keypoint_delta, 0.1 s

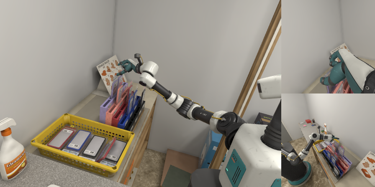R -80 404 1082, -82 57 9, -12 -32 94, 58, tips 15 4 124, 21 42 63, 4 111 125, -10 38 59, -21 38 54. Base. Camera 1650, 6 45 89, 99 -13 0

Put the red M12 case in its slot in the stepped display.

R485500471527525485501517486t500500500i500501500r500500500l501500500 B500500500
